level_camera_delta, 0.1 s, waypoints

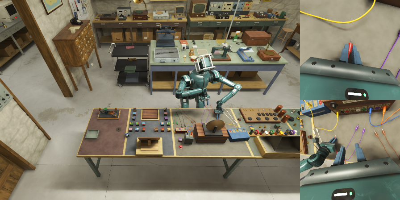R 676 1446 1353, 27 90 -35, -95 19 -24, 31. L 879 1684 1324, -5 82 -57, -100 0 9, 11. Base. Camera 2500, -1 71 71, 100 2 0

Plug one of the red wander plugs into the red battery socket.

R501501500500500500500 L500470500501501501489 B500500500
